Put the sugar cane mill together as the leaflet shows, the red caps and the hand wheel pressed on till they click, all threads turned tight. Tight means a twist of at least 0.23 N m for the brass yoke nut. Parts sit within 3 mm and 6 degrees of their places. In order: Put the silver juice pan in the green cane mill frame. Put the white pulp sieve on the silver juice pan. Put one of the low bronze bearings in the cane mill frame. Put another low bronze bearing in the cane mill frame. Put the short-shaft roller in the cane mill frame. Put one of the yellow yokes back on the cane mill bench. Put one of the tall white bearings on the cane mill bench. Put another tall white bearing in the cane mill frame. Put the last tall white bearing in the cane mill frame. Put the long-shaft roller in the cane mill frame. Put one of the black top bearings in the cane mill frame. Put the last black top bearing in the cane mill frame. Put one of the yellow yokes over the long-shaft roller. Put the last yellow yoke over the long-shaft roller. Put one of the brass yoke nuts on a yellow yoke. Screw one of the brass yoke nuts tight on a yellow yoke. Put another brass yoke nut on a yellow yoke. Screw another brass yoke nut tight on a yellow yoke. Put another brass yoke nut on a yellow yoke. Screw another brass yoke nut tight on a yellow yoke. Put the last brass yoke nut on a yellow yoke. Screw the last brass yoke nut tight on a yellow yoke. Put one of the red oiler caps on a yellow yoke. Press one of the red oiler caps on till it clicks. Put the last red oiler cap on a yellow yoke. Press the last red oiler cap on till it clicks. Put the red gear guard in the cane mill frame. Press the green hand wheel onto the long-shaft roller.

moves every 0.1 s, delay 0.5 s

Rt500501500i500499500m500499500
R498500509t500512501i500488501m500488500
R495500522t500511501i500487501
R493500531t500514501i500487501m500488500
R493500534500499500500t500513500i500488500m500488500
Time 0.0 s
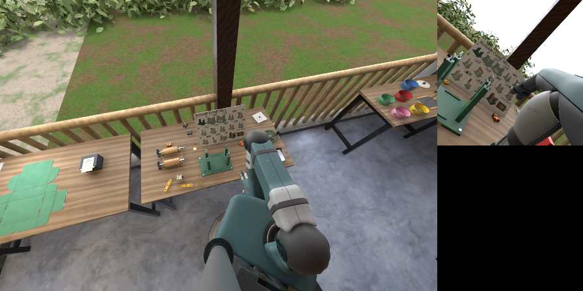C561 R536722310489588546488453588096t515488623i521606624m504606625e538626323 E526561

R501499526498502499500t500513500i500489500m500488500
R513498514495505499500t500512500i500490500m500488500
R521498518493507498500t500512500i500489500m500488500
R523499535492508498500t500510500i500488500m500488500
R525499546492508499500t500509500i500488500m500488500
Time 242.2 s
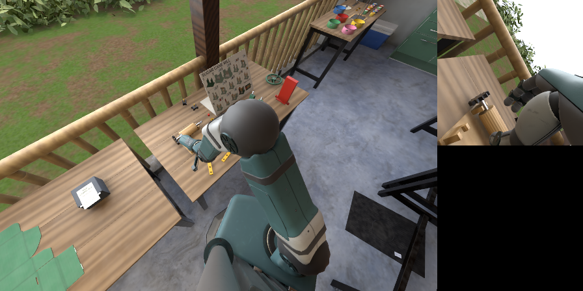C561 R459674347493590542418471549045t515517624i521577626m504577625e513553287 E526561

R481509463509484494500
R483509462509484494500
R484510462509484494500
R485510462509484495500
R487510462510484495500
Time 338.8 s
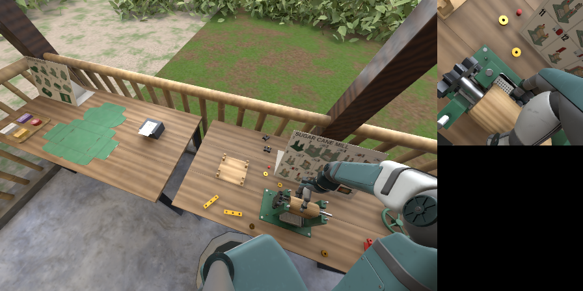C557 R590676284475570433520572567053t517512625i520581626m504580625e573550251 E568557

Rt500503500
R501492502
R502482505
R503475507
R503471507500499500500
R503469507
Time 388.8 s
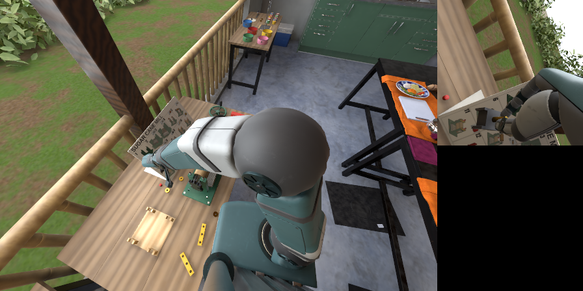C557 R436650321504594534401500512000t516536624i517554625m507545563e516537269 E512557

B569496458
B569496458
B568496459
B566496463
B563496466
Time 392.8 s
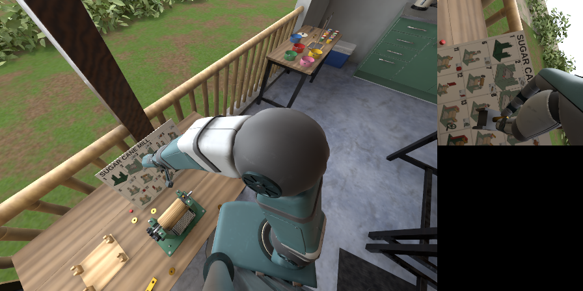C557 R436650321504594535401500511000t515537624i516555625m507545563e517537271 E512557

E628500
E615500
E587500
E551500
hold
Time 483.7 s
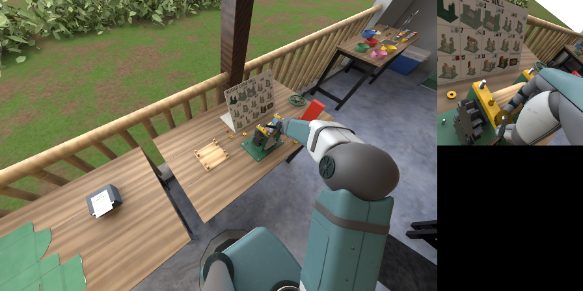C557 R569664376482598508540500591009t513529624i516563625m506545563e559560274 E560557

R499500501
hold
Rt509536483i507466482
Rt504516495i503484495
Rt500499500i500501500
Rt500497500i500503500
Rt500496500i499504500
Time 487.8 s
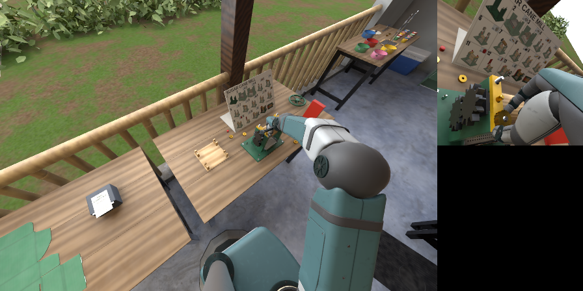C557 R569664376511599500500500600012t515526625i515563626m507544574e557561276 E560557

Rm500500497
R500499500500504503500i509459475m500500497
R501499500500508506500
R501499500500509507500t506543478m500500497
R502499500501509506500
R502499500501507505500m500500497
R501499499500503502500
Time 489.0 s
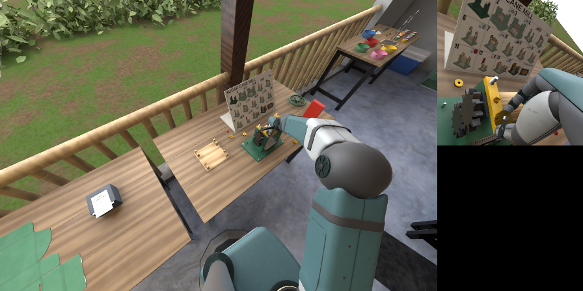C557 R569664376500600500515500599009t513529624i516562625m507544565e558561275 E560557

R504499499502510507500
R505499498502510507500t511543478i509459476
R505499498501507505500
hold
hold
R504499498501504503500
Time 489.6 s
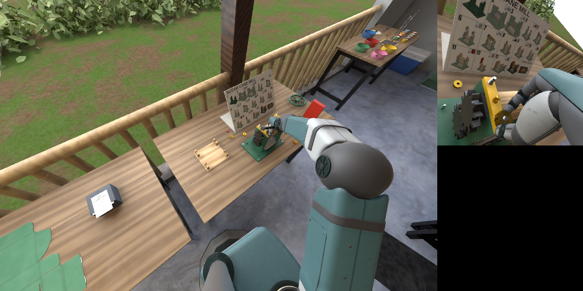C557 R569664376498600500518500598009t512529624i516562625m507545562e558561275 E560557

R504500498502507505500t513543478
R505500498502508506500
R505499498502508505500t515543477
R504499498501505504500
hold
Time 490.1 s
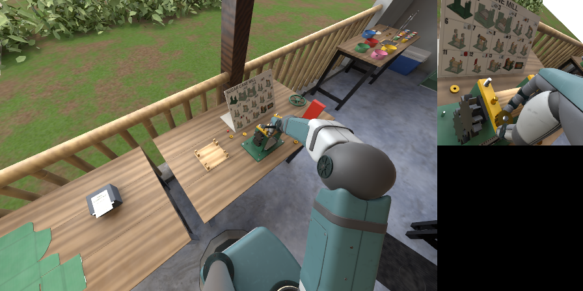C557 R569664376490599503529500596009t511529624i516562625m507545562e559561275 E560557

hold
R504500498501503502500t517543477i509460476
R503500498501505503500
R503500498501505504500
R503500498502505503500
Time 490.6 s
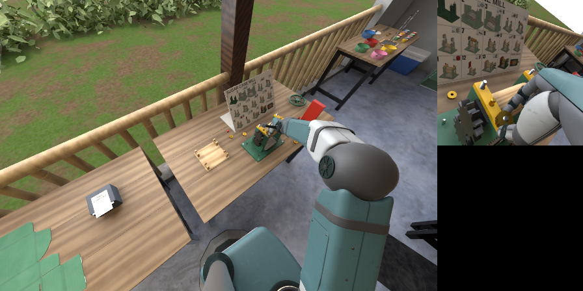C557 R569664376483598508540500592008t510530624i516562625m507545562e559560274 E560557

R503500498501504502500
R503500498500502501500t518543477
hold
hold
R503500498501503502500t519543477i509460477
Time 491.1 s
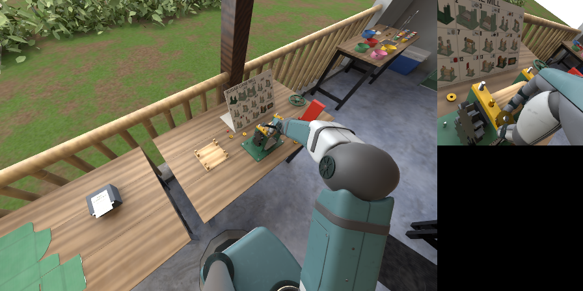C557 R569664376480597510544500590009t510530624i516562625m507545562e559560274 E560557

R503500498502506504500
R504500498503507505500
R504500498503507505500
R503500498t520544476
hold
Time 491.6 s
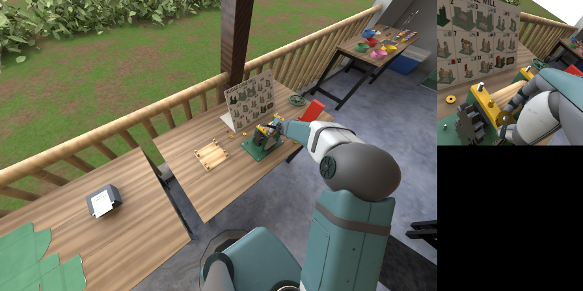C557 R569664376478597512546500589008t510530624i516562625m507545562e559560274 E560557

hold
R503500498501503502500
R503500498502506504500
R504500498503507505500
R504500497503506505500
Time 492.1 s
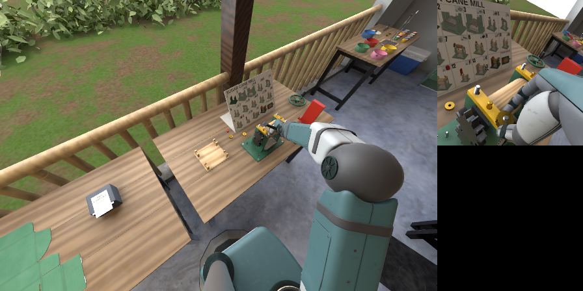C557 R569664376473595518554500584009t510530624i516562625m507545562e559559274 E560557

R503500498502504503500
hold
hold
R504500498502504503500
R504500497504507505500
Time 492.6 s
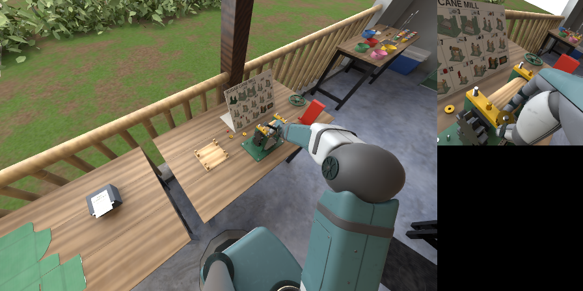C557 R569664376470593522559500581009t511530624i516562625m507545562e559559273 E560557

R504500497505508506500
R504501497504507505500
R504500497503505503500
Rt516542477
R503501493499501501500t493511494i509463476
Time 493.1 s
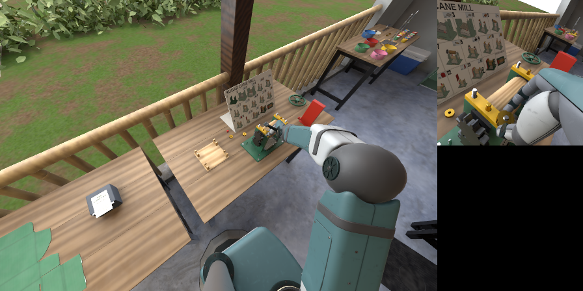C557 R569664376469592524561500579009t511530624i516563626m507545562e559559273 E560557

Rt490499504i508465477
hold
hold
Rt491499502
R499497497500500500500
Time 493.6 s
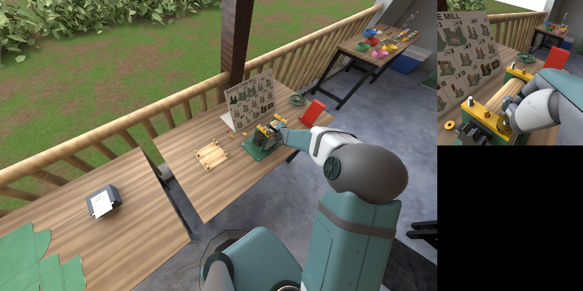C558 R570664376465587535569499573000t530567606i517554623m507545562e559559271 E560557

hold
Rt492498502i507468477
Ri506470477
Rt493498503
Rt492494506i504475482m500501499
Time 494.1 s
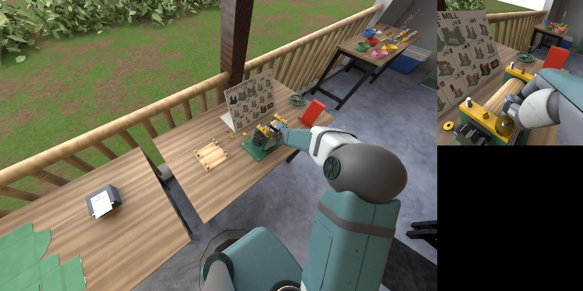C558 R570664377464587535569500572000t528568607i517553623m507545562e559559272 E560557

Rt492488509i502482487m500501497
R499498498500500500500t491482512i500488492
Rt490477514i497497497
Rt487472515i493507501m500501498
R500500499t483471514i490516503m500501500
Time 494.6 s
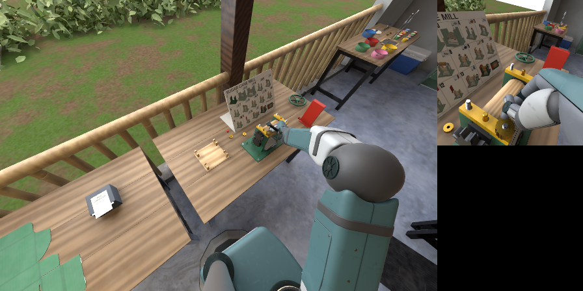C558 R570664378464587535569500572000t529567608i518550621m507545562e559560273 E560557

Ri494513503m500499504
R503501498m500498506
Rt493492502i497501501m500498506
R499503498t493495500i498498500m500499505
R500500500500500500500t493496500
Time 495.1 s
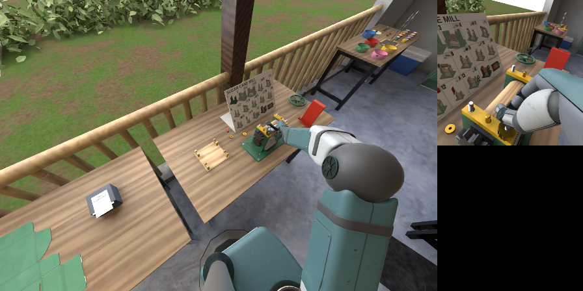C557 R570663379464586535569499572000t529552618i518548619m507546559e560560274 E560557

R501500500t492497501
Rt493498501
Rt494499500m499500501
Ri498499500
Rt494499499i498500500
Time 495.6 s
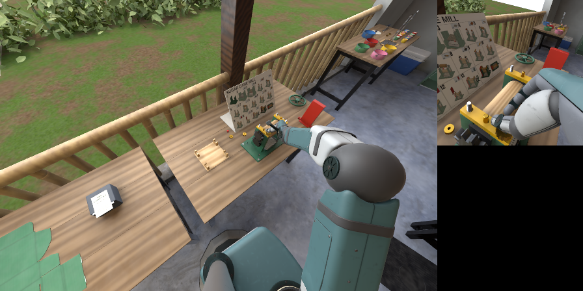C557 R570663379464586536570499572000t524537624i516560623m507544566e560559274 E560557

Rt493494500i497506500m500500502
Rt493488501i497514501m500501504
Rt493485501i497515500m500501504
Rt492485501m500501503
Rt492487500i498505500m500500502
Rt492490500
Rt493493500i499500501m500499501
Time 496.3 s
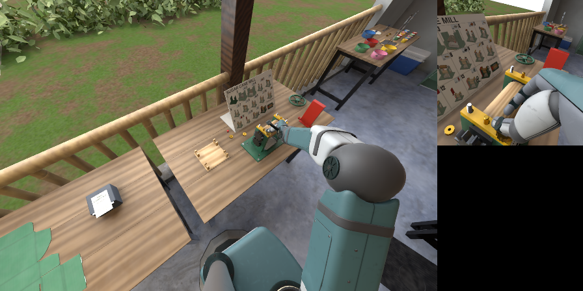C557 R570663379464586536570499572004t522534623i515562623m506544569e560559274 E560557

Ri500499500m500499501
Rt498501500
Rt502504500m500500501
Rt504505500i500499500
R500497499t504506500
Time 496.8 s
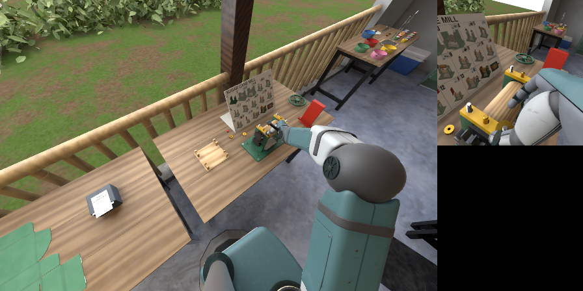C557 R570663379464586535570499572029t514517624i514577624m506544573e560559274 E560557

R499491496t503506500
R499487495499499499500t502506500
R500486496t501502500
R500488499500500500500t500499500
hold
Rt499499500
hold
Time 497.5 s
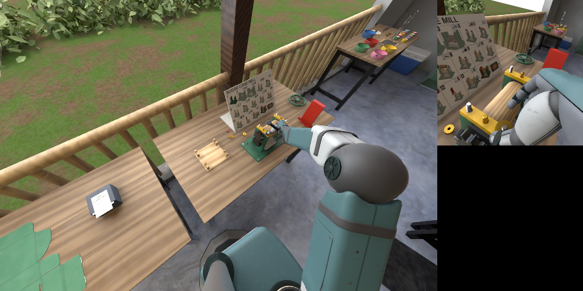C557 R570662378464586536570499572024t515520624i514575624m506544574e559558272 E560557

hold
R500500500499497497500
R499499500498494495500
R499499500497493493500
R499499499496492492500
R498500499496491492500
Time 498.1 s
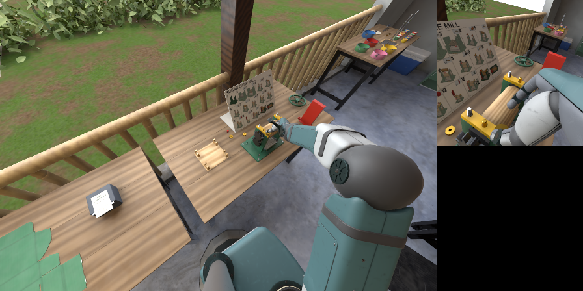C557 R570657377464587535569499572023t515521624i514575624m506544574e559556270 E560557

R498499500497491492500
R498500500497491492500
R498500500496491492500
R498500499496491492500
R499499500497491492500
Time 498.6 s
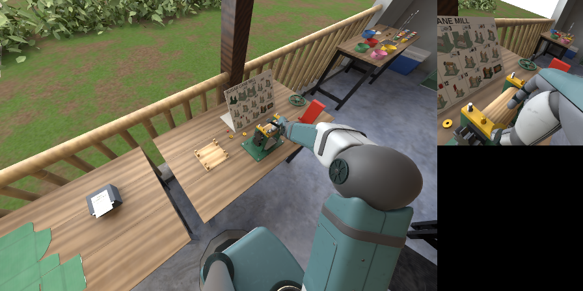C557 R570657377470591528561496579023t515521624i514575624m506544574e559556270 E560557

R499499500497491493500
R498500499497491493500
R498500499497490493500
R498499499497490492500
R498500499497490493500
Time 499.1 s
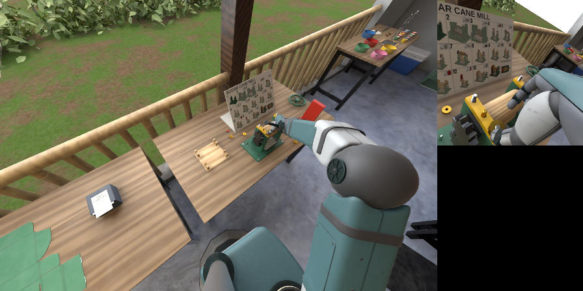C557 R570657376480596517546494589023t515521624i514575624m506544574e558556271 E560557

R499500500497490493500
R499500500497490493500
R498500499497490493500
R498500499497490493500
R498500499497491493500
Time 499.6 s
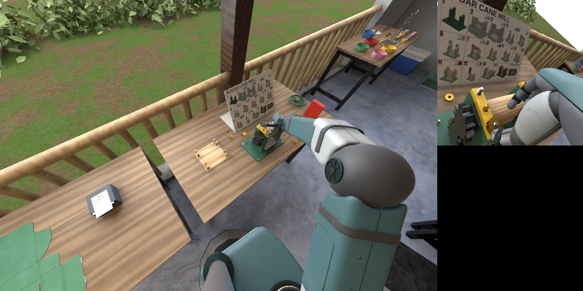C557 R569657376492599509528494596023t515521624i514575624m506544574e558556271 E560557

R499500499497492494500
R499500499498494496500
R499500500499496498500
hold
hold
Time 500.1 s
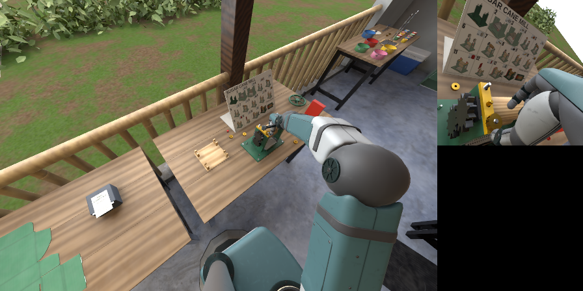C557 R569657375504600503509497600023t515521624i514575624m506544574e557557272 E560557

R500500499500500500500
R500500500
R501501502
R501502504
R501501503
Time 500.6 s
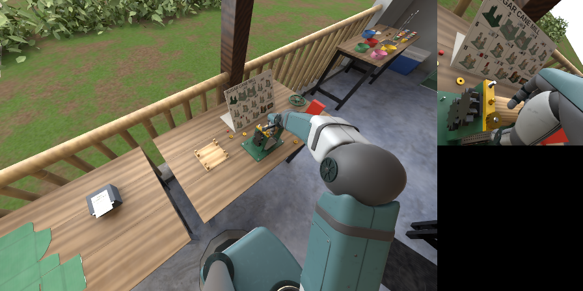C557 R569657375511599500500500600023t515521624i514575624m506544574e557557272 E560557

hold
hold
hold
R500507500
R500513500
R500515500
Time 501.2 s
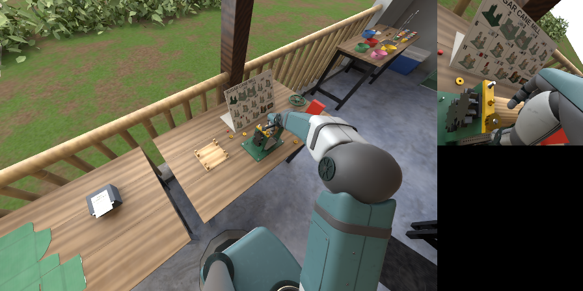C557 R569658376511599500500500600023t515521624i514575624m506544574e557558273 E560557

R500514500
R500508500
R500502500
hold
hold
Rt500505500i500499500
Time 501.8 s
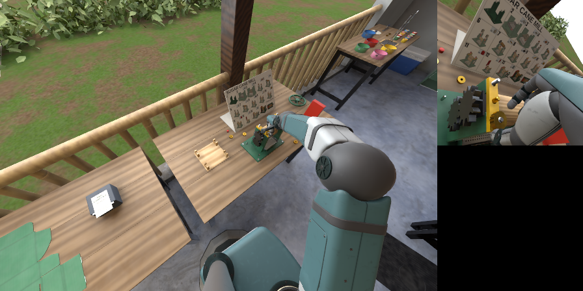C557 R569662376511599500500500600023t515521624i514575624m506544574e557560275 E560557

hold
Rt500505500
Rt500504500
Rt500504500i500499500
Rt500500499i500503500
Rt501510497i501493498m500500499
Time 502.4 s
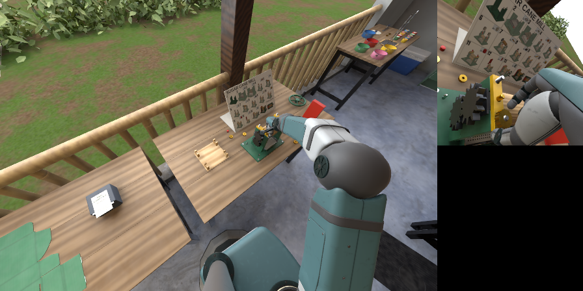C557 R569664376511599500500500600021t515523625i514575624m506544574e557561275 E560557

Rt502525491i502478493m500500497
Rt505539483i505464486
R500499501500501500500t505540480i504468485m500500497
R500499502t506540480i501469486m500500497
R501498503500500500500t507539479i492475488m500500497
Rt511539479i494476488m500500497
Rt513539478i496475487m500500497
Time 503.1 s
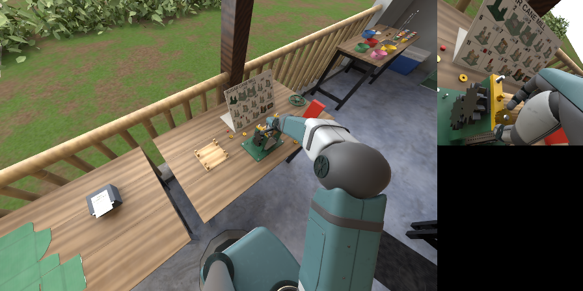C557 R569665376511599500500500600011t515530623i515568622m506544573e557561275 E560557

R504499503501503502500t514539478i497474487m500500497
R507499503501507504500t505536480m500500497
R510498502501510506500t498528484i501472485
R510497498501511507500t497519490i503473486m500501498
R510497497501509506500t497519489
